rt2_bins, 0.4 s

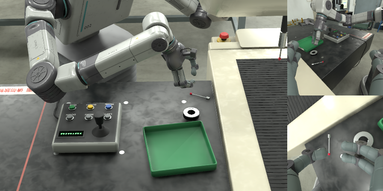R 686 -54 108, 30 41 -86, 35 -89 -30, 22, tips 0 -21 130, 12 18 131, -12 18 131. L 563 210 246, -2 -99 -16, -100 3 -7, 126, tips 0 75 145, 12 -74 147, -12 -74 147. Camera 1499 -1018 965, -60 54 -59, 69 72 -4

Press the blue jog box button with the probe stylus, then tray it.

0 121 164 78 67 172 120 218 128 129 127 128 126 127 128 126 127 128 128 128 128 128 128 0 128 128 128 128 128 128 128 128 128
